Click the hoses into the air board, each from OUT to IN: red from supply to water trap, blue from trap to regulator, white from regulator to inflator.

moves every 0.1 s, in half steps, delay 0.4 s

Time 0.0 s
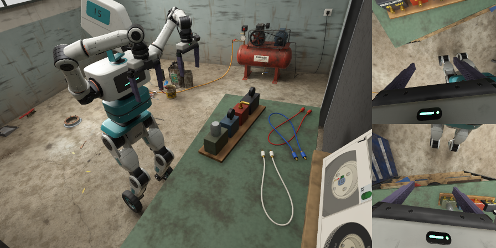C537 R447631479500600500564500577128e373577471 L491647565500600500436500423128e474586638

hold
R500494500 L500494500
R500480500e500482500 L500480500e500482500
R500464500e500464500 L500464500e500464500
R500454500e500456500 L500454500e500456500
R500454500e502458501 L500454500e498456499
R500460500e500460500 L500460500e500458500
R500474500e499464497 L500474500e502466501
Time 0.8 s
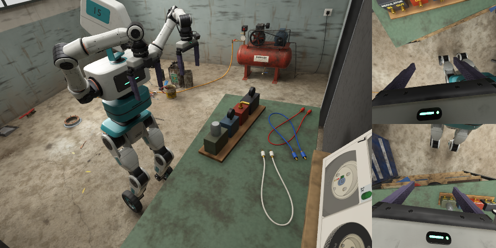C537 R447626479500600500564500577128e373573472 L491642565500600500436500423128e474582638

hold
hold
hold
hold
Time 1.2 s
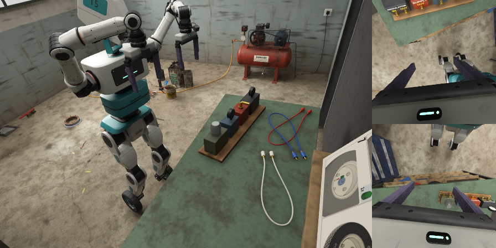C537 R447618479500600500564500577128e373564471 L491634565500600500436500423128e474573638

hold
B502500499
B510500494
B523500486
B536499478
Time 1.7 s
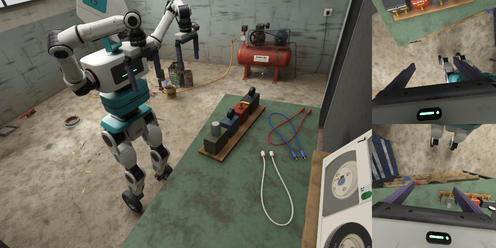C537 R447618479500600500564500577128e373564471 L491634565500600500436500423128e474573638

B548499471
L503502495 B556498467
B560498464
B561498463
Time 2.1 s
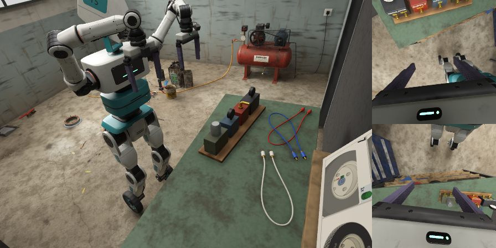C537 R449617474500600500566500575128e376564466 L495634558500600500434500425128e484573629

R498500499 B559498463
B555498466
B547499471
B536499478
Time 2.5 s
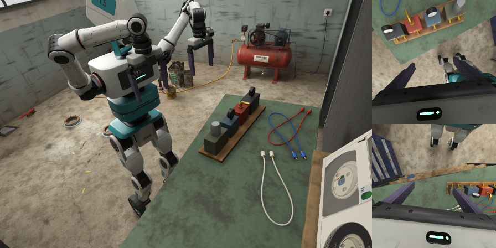C537 R458618450500600500573500568128e384564449 L512634529500600500427500432128e509573600

B524499485
R497498505 L497498507 B511500493
L497498505
hold
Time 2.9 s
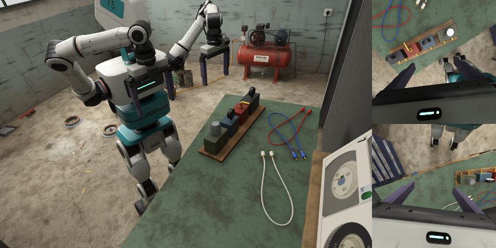C537 R463618427500600500580500561128e389564435 L525634500500600500420500439128e527573574

hold
hold
hold
hold
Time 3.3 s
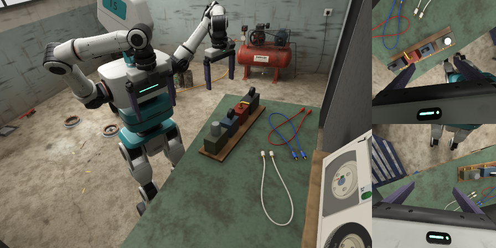C537 R463618423500600500581500559128e390564433 L527634496500600500419500441128e529573570

hold
hold
L506498501498498499500
L518494504496494498500
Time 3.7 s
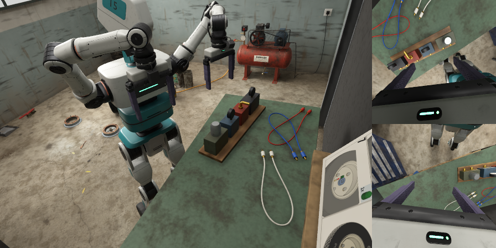C537 R463618423500600500581500559128e390564434 L527634496500600500419500441128e529573571

L531490510495490497500
L545488517494484495500e498510528
L557484521490480493500e496514536
L568482528488476492500e497520543
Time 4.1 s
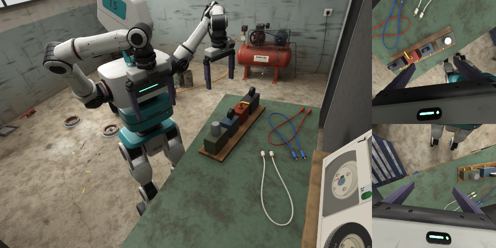C537 R463618423500600500581500559128e390564433 L528634496500600499420500440128e530574572

L577484539487472494500e499528548
L584488547487468494500e501536549
L588492553487466494500e503544550
L590498558487464496500e503550550
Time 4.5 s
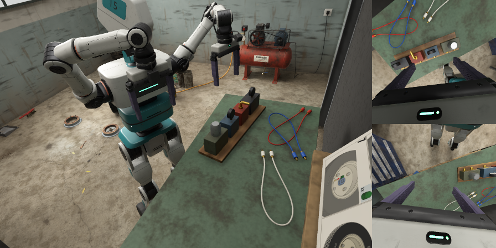C537 R463618423500600500581500559128e390564433 L539631500505600493428498430128e529577580

L591508566487462498500e504556546
L588522567488462501500e509564542
L584534565490464502500e512570535
L579546558492466503500e516572523
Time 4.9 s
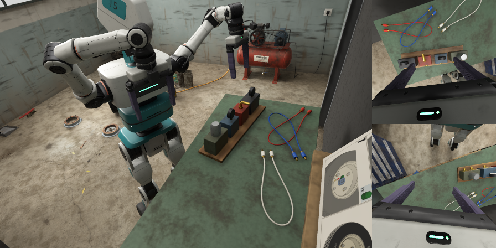C537 R463618423500600500581500559128e390564433 L557628510511598484447492415128e530587591

L571554547493468505500e518574513
L564562537497470507500e521570501
L558568523499474506500e528570489
L549570508504478506500e531568477
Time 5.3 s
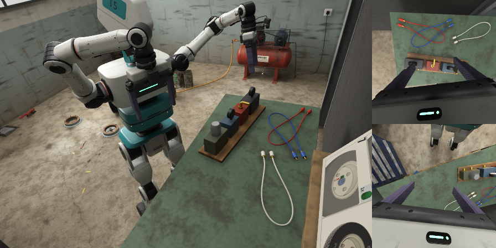C537 R463618423500600500581500559128e390564433 L576634524514597478473483405128e533603598

L543566494506482505500e534558465
L537560482507486503500e533554458
Re499498502 L534550472508488502500e531542453
L530538466510490498500e531530449
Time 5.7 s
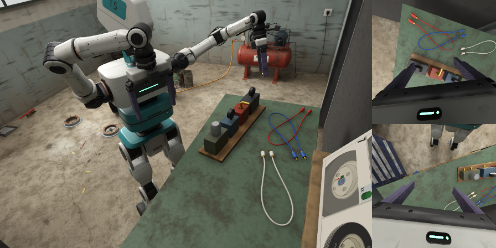C537 R463618423500600500581500559128e390564433 L589648531513597477494478403128e539618596

L529526458511492496500e532522442
L525520457513494495500e527512444
L523508462512494493500e522502449
L520498463511496490500e518496453
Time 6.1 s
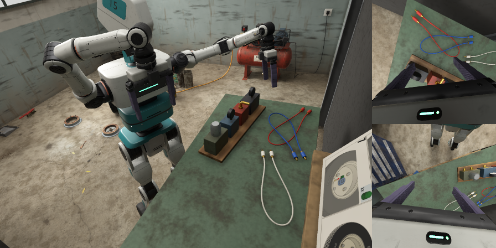C537 R463618423500600500581500559128e390564434 L597660527512598484504483402128e545628586

L517494468510498489500e515494459
L516490472510498489500e511496463
L513488477509498491500e510490469
L511488481506498492500
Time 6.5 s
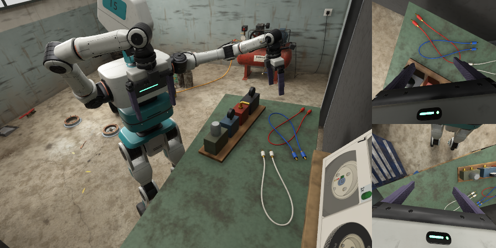C537 R463618423500600500581500559128e390564434 L603663518516598494509492401128e551629574

L509490486503498493500
L503494493
hold
L501498498500500500500
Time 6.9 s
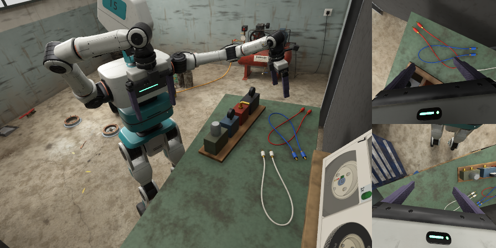C537 R463618423500600500581500559128e390564434 L606661512523597501510499401128e553627567

L501500498
hold
R500500500500500500460 L500502500500500500460
R493516492500506500460 L502510510500498500460
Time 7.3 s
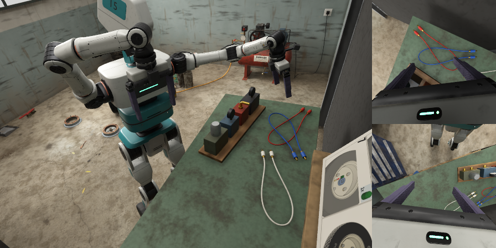C537 R463618423500600500581500559128e390564434 L607659511526597502511500401128e553627566

R481536480500512500460 L505524522501496503460
R471552468500520500500 L509540533500496504500
R467564462500528500500e463522467 L512550539499494506460
R465568463500532500460e462528464 L511554545498490508460
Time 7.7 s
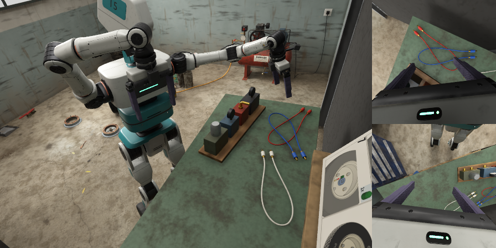C537 R463618423500600500581500559128e389564433 L607660511526597503511500401128e553627566

R466564464500532500460e465528467 L511558547498490508463
R468560465500532500463e467532467 L512560548498490508500
R470558466500534500500e470530470 L512558548497488510500
R469558467500534500500e471532473 L512558548497488510500
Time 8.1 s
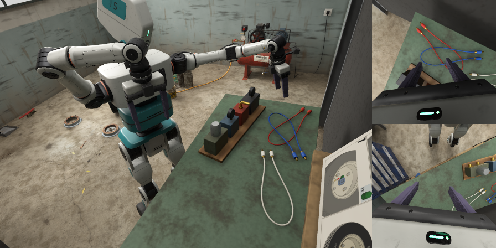C537 R457631416500600500590500544079e382569427 L609669518522598504515500401061e551629573

R469560467500534500500e471536473 L512558548497488510500
R468560465500532500500e472542471 L509558542498490508500
R468562465500532500500e472544471 L508558535499492506500
R466562464500532500500e471546473 L503554526497494505500
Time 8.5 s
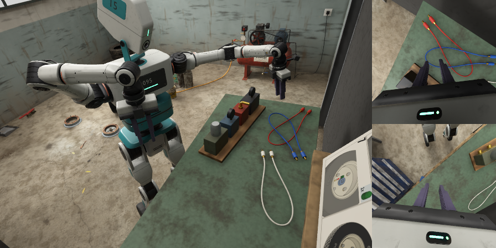C537 R450644408500600500598500519034e375576420 L612682529514599504524500403034e549630578

R466562464499530502500e472548475 L499548515498496504500
R471558468499524502500e476544480 L498540508
R475548473498518499500e476540484 L497534501500498500500
R484530481498510499500e483528490 L497520501
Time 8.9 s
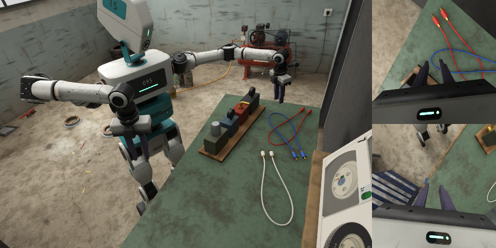C537 R443658400500600501600500494034e368585414 L614695537508600503531500405034e548631581

R493512492
L500502500
hold
hold
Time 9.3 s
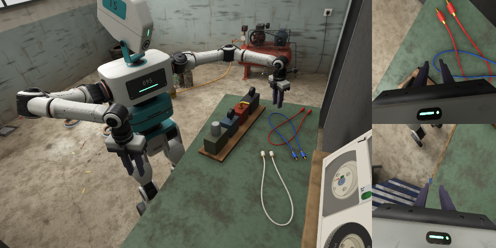C537 R436669394500600500597500477034e363594410 L613703539507600503532500405034e548633581

L492514498500496500500
L479534497500490500500
L477546498500488500500
L484546497498488499500
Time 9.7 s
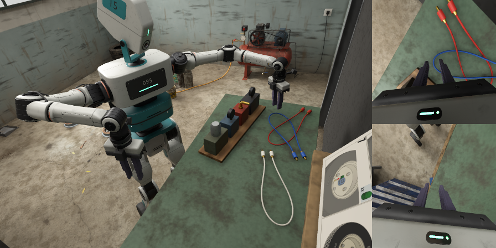C537 R436670393500600500597500477034e363594410 L613704539507600503533500405034e548633581

L492540498498490499500
L496532498
L498520499
hold
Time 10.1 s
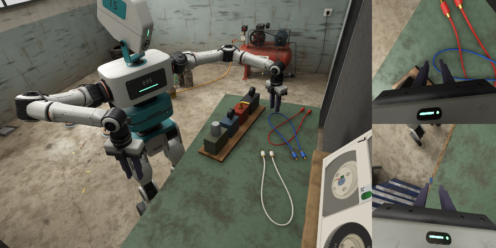C537 R436670393500600500597500477034e363594410 L609711538507600503539500408034e547633583

R502500501
hold
L500510500499502502466
hold
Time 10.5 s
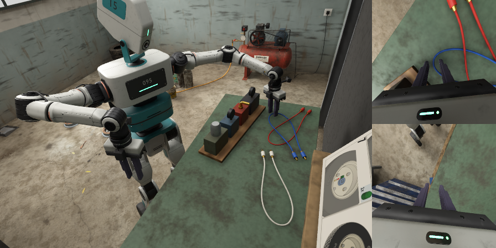C537 R436670393500600500597500477034e363594410 L609716538507600503542499409034e547634583

L500510500500500500500
hold
hold
hold
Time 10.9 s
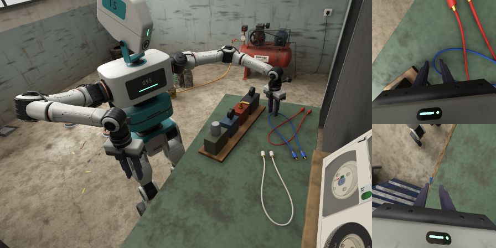C537 R436670393500600500597500477034e363594410 L609716538506600503542500409034e547634582

L500508500
L501488498
L500458496501500498500
L499424493501498494500
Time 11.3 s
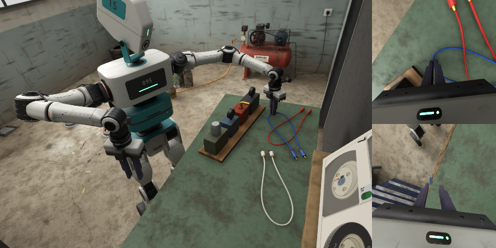C537 R436670393500600500597500477034e363594410 L609716538507600503542500409005e547634582

L495404491503498495500
L495398491502496496500
L498398490500496496500
L497396488499496493500
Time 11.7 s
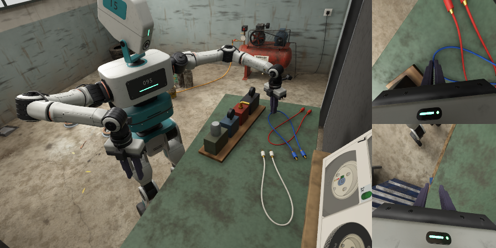C537 R436670393500600500597500477034e363594410 L608708537509600503543499410005e546632584

L493396483499494493500
L490400480499494493500
L490402475497494492500
L486402469495492491500
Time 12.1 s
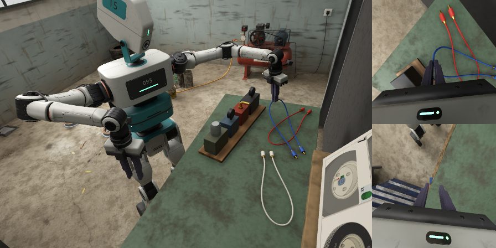C537 R436670393500600500597500477034e363594410 L608685535513599503545497411005e546629585

L483404465495490491500
Re500500500 L481408462494486490500e513482468
L480414459491484487500e507468477
Re499496502 L477416456487482485500e502458486
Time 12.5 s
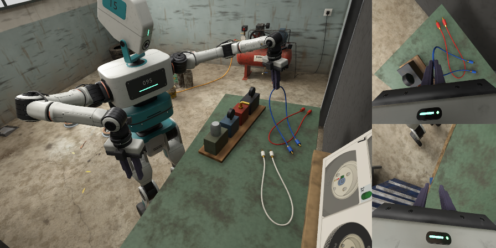C537 R436670393500600500597500477034e363594410 L605662529519598502549492413005e548627581

L475418450485478486500e500450487
L471418444483476485500e501450480
L468420438482476487500e501454476
L465426434481476489500e500450467
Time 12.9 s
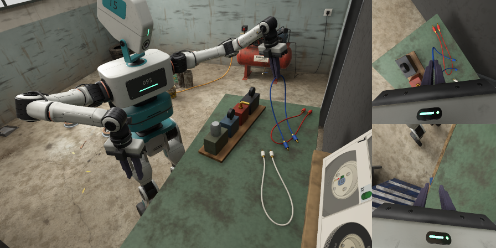C537 R436670393500600500597500477034e363594410 L600643520529596498558481421005e550621575

L463434429482474491500e498446457
L458442422484474497500e497450452
L455450418485476499500e494448444
L452460415483476503500e488446446
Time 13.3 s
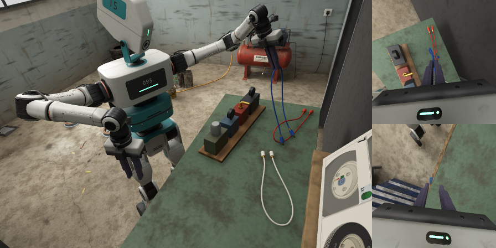C537 R436670393500600500597500477034e363594410 L594626507539592492569465437005e550610570

L450470414482476505500e481442451
L449478411479476508500e476440457
L448484411478474509500e473446458
L448488413477474511500e479460452
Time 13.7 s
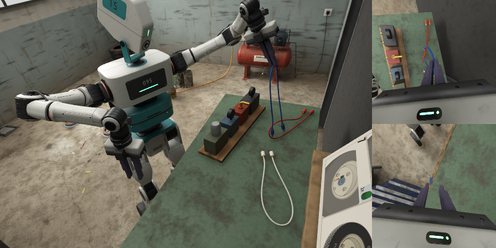C537 R436670393500600500597500477034e363594410 L584615490542590489579458456005e549598557

L452492415479476512500e483476447
L457496424481478513500
L464496436483482512500
L475496459489488508500
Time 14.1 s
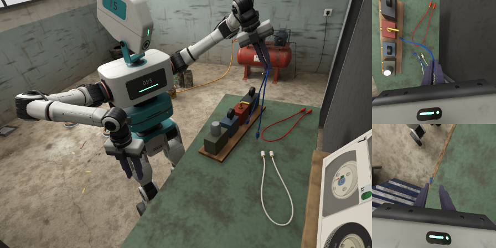C537 R436670393500600500597500477034e363594410 L572611470538591484589459479005e543586547

L488496483
hold
L500500500498500499500
hold
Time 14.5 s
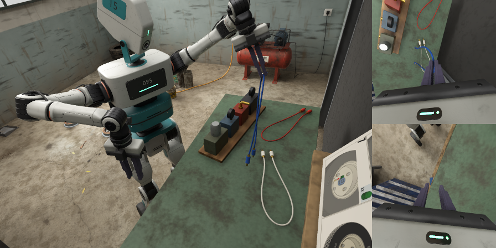C537 R436670393500600500597500477034e363594410 L565610457533592478594465496005e541584537

hold
hold
B500500494
B500500481
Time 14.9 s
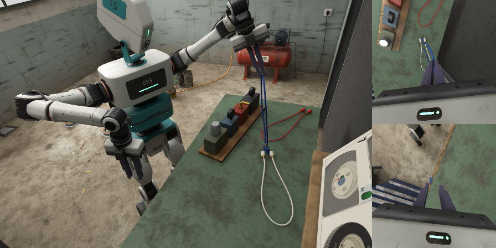C537 R436670393500600500597500477034e363594410 L564610456534591477594465497005e541584537

R498500499 L499500497 B500500465
B500500451
R496500498 L497500496 B500500440
R497500501 B500500434
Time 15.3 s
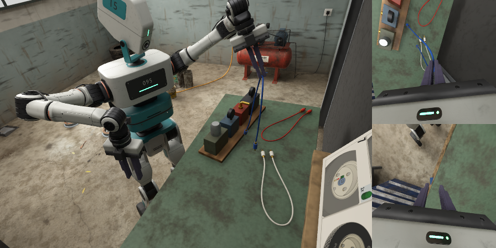C537 R433670393500600500597500475034e360594412 L563610453533591476594465495005e541584535

L498498499 B500500431
R500500500500502500500 B500500433
L500498500500502500500 B500500439
B500500448
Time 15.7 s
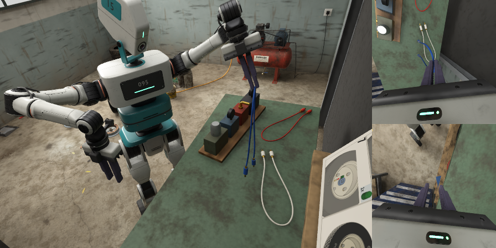C537 R410670393500600500591500459034e341594424 L548610429528592471591465479005e541584513

L501500503 B500500461
R502500501 B500500476
L504500502 B500500491
R504500500502498501500 L505500503
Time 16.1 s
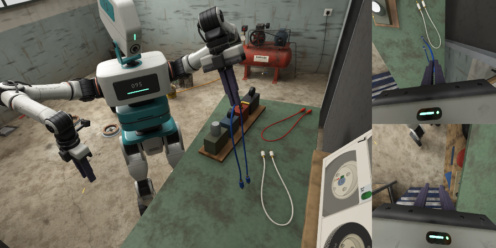C537 R385670397500600500581499441034e324594441 L527610406522592467585465461005e536584491

L504500502
hold
L498500499500498500500
hold
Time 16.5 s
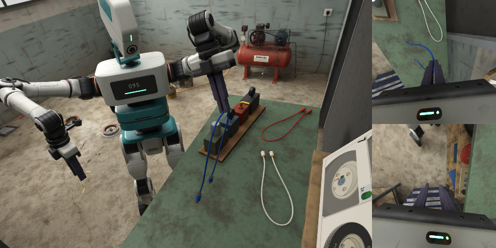C537 R380670399500600500579500438034e321594445 L523610402521592466583465458005e535584486

hold
hold
L484506492497492505500
L468514484496482509500
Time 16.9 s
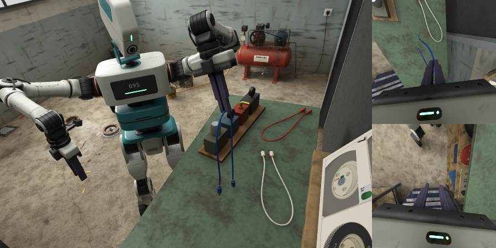C537 R380670399500600500579500439034e321594444 L523610402521592466584465458005e535584486

L455522478496476513500
L450524476494472517500
L444528473493470519500
L440532471496470518500
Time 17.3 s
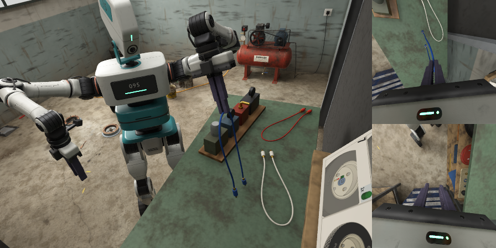C537 R380670399500600500579500439034e321594444 L519611401520592466588467465005e534584484

L435536469496470518500
L431542469496472518500
L426550469498474519500
L425556471499478515500
